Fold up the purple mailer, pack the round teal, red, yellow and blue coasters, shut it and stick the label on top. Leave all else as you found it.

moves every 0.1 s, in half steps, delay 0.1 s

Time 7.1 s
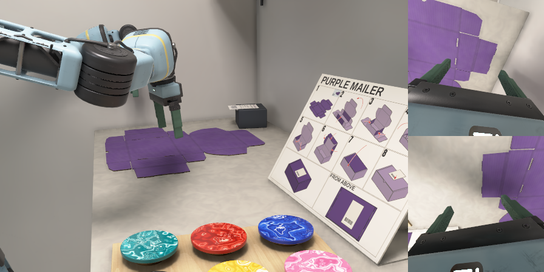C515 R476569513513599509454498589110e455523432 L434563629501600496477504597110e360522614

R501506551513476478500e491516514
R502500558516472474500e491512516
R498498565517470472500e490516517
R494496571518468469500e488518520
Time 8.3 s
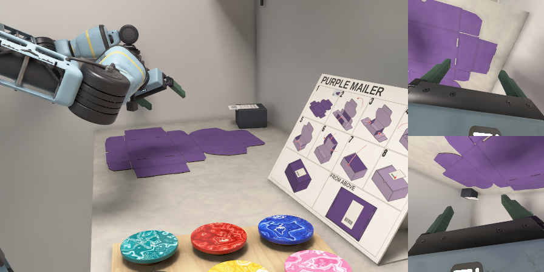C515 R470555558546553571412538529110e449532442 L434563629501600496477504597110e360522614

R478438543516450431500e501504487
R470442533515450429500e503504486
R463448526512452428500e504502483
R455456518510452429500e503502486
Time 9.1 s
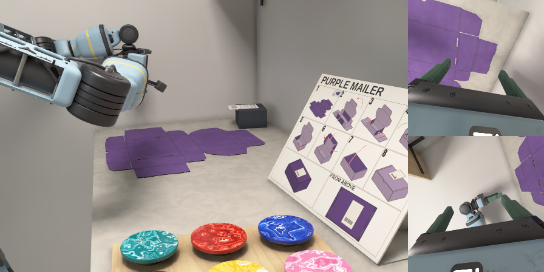C515 R451533569503501600497600499110e451531436 L434563629501600496477504597110e360522614

R431474495517454407500
R429478494517454398500
R432486491521454390500e507482512
R436498487522454388500e507478517
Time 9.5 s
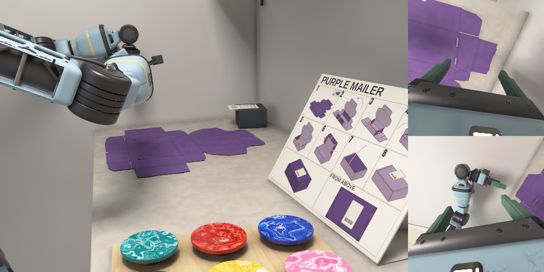C515 R436529567468499595565573523110e451530437 L434563629501600496477504597110e360522614

R447512485520456389500e505480517
R460524480517454392500e503480518
R475540476513454398500e503482518
R488548470509454404500e504482516
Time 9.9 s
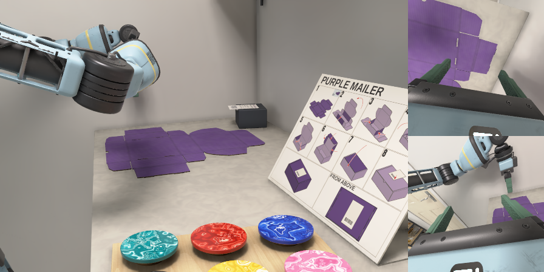C515 R427534563446525581583501555110e452525441 L434563629501600496477504597110e360522614

R501552465504454412500e503484514
R514554460498456421500e501488513
R524550458493460429500e499490509
R529548454487464441500e499492509
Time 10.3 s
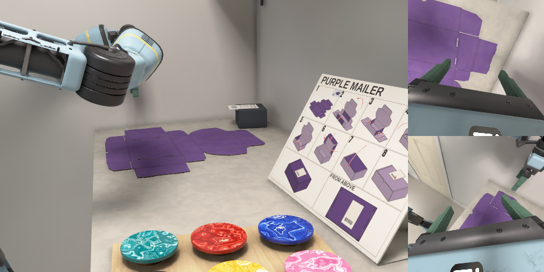C515 R430546554448559562547459578110e453523443 L434563629501600496477504597110e360522614

R535544452484466448500e500496506
R541538451483470453500e500498506
R543532452480474456500e500498504
R545524452480476461500e500496504
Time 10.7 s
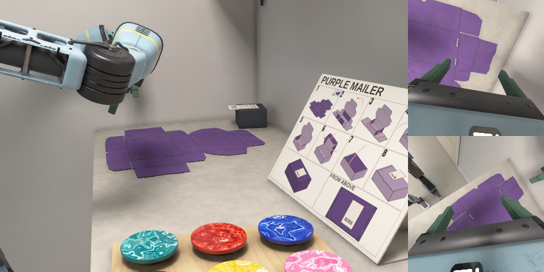C515 R437554545460580545516458589110e453523444 L434563629501600496477504597110e360522614

R544518454480480465500e500498504
R547514455478482468500e500498504
R544510459480484471500e500498504
R541506462481488475500e499498503
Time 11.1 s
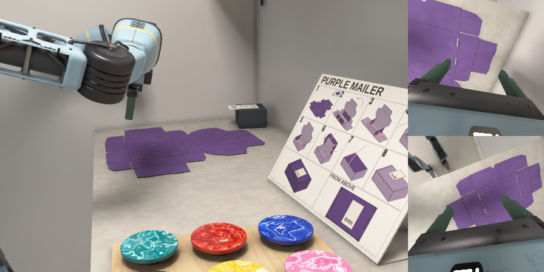C515 R447557534477594526492471595110e453522445 L434563629501600496477504597110e360522614

R537502464482490477500e499498503
R534500467484490481500e499498503
R529498471485492484500e499498503
R524498475486494486500e499500503
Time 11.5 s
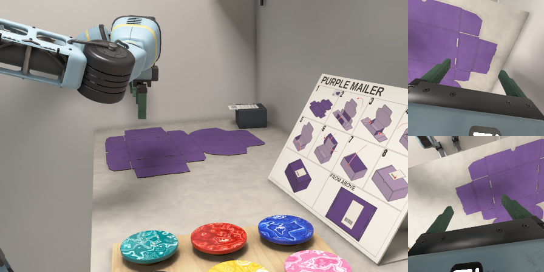C515 R456557526492599511480487597110e452522445 L434563629501600496477504597110e360522614

R520498479489496489500e501500502
R515498483491498493500e501500502
R510496487493498494500e501498502
R506498493
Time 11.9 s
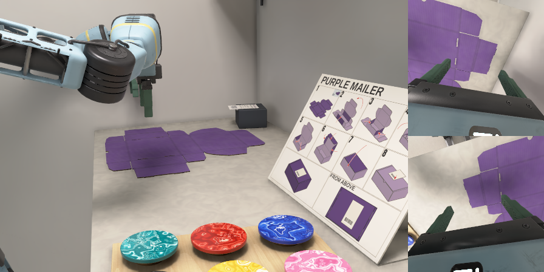C515 R460557522498600504477496597110e452522445 L434563629501600496477504597110e360522614

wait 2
R500500500
hold
R504512500499500498488 L502508506500500500487
R518548501e502500495 L510536526
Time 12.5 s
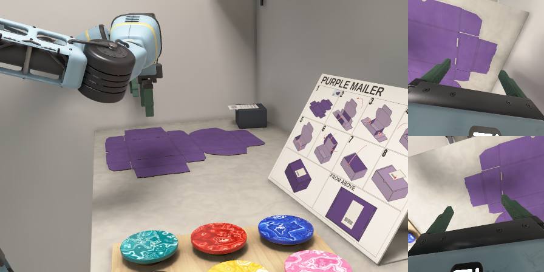C515 R460557522499600504477496597110e453522445 L434563629501600496477504597110e360522614

R527584502498500501482e498512494 L517564543500502500487
R531596503 L518576545
R525598503500498500496 L515578537502500499497
R518596501 L510580526502500499500
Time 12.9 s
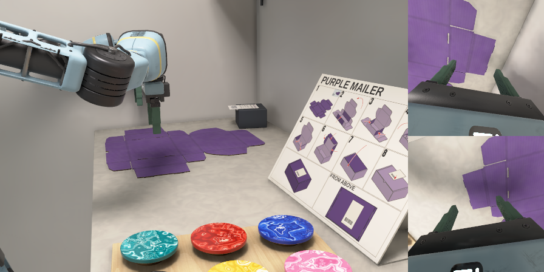C515 R465572522499600503477497597088e452525445 L437575636501600496478504597087e365524612

R509586501502500499500 L506572515
R504548500 L501542508
R502514499
hold
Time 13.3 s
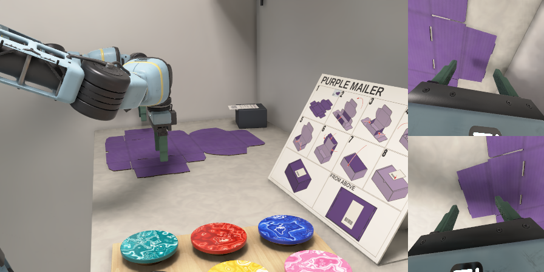C515 R468589523499600503476496597084e449531446 L439589640501600496478504597084e369528608

hold
hold
R499520503502500499500 L503524501498502501500
R500542504503500501500 L502544499
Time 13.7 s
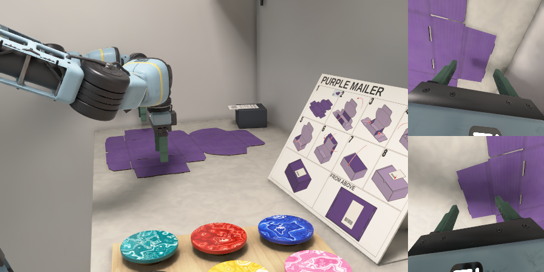C515 R468589522499600503476496597084e449531446 L438589640501600497478504597084e369528608

R500548504503500501500 L501548497496500501500
R501536504 L503540501
R498530501503500501500 L503532501
R499524503 L499524498
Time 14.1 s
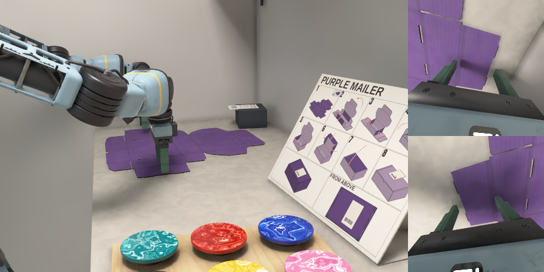C515 R467599523499600505476495597084e446535447 L439599641501600494478506597084e375530604

R499514507 L501512493
R495510515 L503510486
R494510522 L504510479
R493510526504498500500 L506508476496500500500
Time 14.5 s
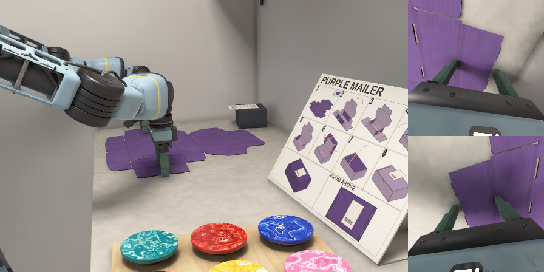C515 R467600524499600503477497597086e445534450 L439600640501600496478504597085e374531604

R493508526 L505508481
hold
hold
R496504510 L504504490
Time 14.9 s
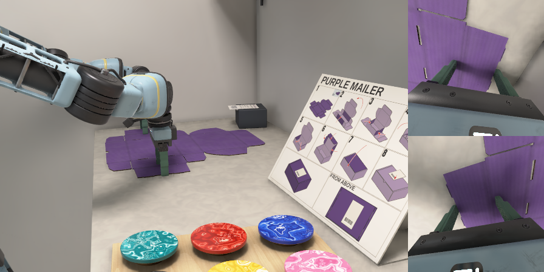C515 R467600526499600503476497597085e444534451 L439601638501600497478503597085e373532604

R496500510504498500500 L504500490496502500500
R496498510500498500500 L504498490503502501500
R496496510493498499500 L504498490507502501500
R496496510488498496500 L504498490512500504500
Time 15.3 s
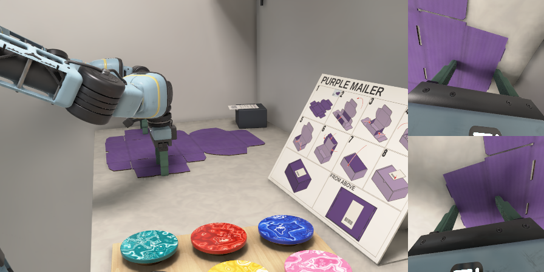C515 R467600526500600502476498597085e445534452 L439600638500600499478501598085e372532604

R496494510485498495500 L504496490515500505500
R495480515488498498500 L506482487512502502500
R494462522494498500500 L507466480504502500500
R490452530 L510456470e492484512
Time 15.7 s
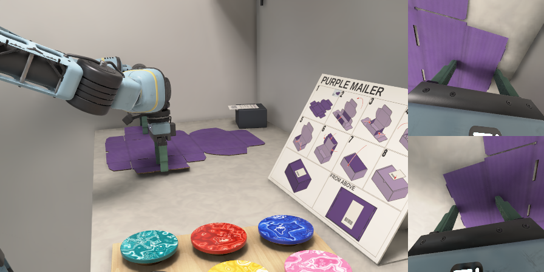C515 R467597527502599489476511596085e443529460 L439597637497599511478489597086e369532606

R489458530504500500500 L509460468
R496484506517500504500e513512467 L501484493483502496500
R504508477526498507500 L496512521472500494500
R508538467526500507500 L494540528474500495500
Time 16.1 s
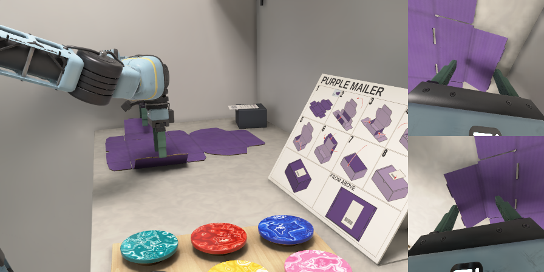C515 R466591528501600495476505597084e445530454 L440591636499600505478495597085e369529607

R506552478519500505500 L497552520481502497500
R499542498510500503500 L499540503490500497500
R495512519504500500500 L504512483497500497500
R493480526510500503500 L503482475490500497500
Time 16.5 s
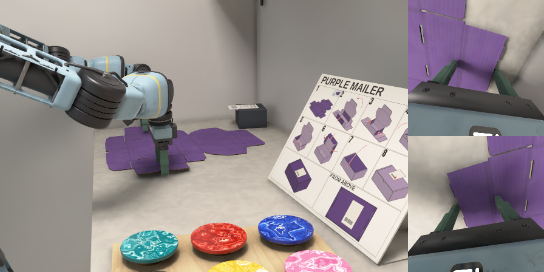C515 R467599525498600507476493597084e445535448 L440599639501600493478507597084e374530604

R491458527517500504495 L506460472481500497495
R487450538521500504500 L512454461481500495500
R484456547519498505477 L515462451483502496474
R484474545510498503500 L513484456491504499500
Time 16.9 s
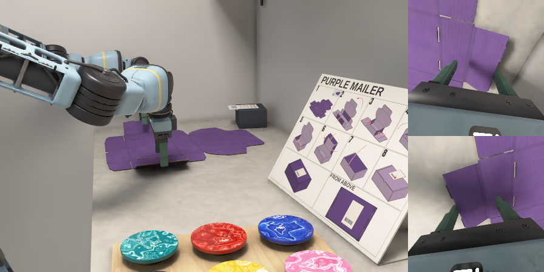C515 R466590530497599516476484596074e447532447 L440590634504599485478516596074e371529606

R491490527496500500471 L506496476503502501470
R496500512484500498500 L504504488512500504500
R500502504479500496471 L501508493519500505470
R502506495481500495500 L500510504519500505500
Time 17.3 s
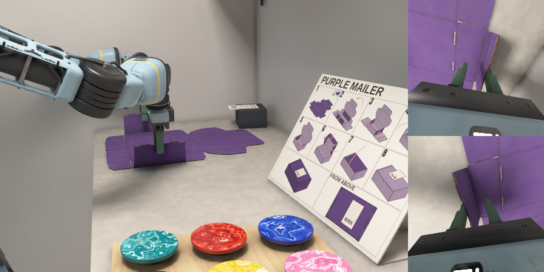C515 R465588535497599510476490596031e445529456 L441588630502600491478510597031e369530607

R503510486483500496500 L498510512515502505500
R504506488490500497500 L499510509508502503500
L501508502
L500506500500500500500
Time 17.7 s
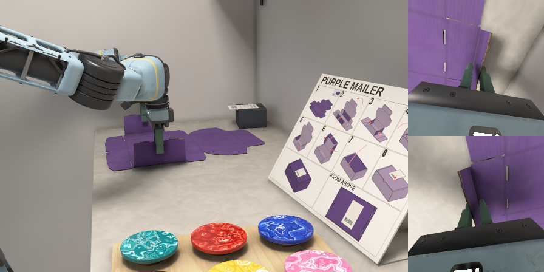C515 R465589532500600500475500597017e444528458 L441589632500600500478500598016e369530607

R500500500500500500483 L500500500500500500484
L499500498500500500500
hold
R501504497
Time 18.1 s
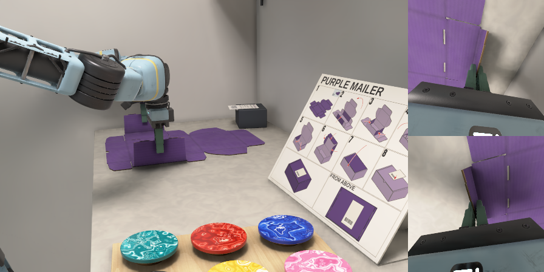C515 R465589533500600501475499597002e444528458 L441590631500600500478500598003e369530607

hold
hold
hold
R501482502 L498482501
